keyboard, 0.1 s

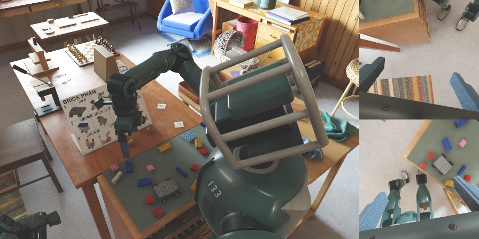R -162 617 640, 0 100 0, 7 0 100, 110. L -342 743 366, 23 91 34, 27 28 -92, 110. Base. Camera 1055, -1 64 77, 100 1 0

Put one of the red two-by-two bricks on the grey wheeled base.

L> d7 f21 w18 i3 q5 l4
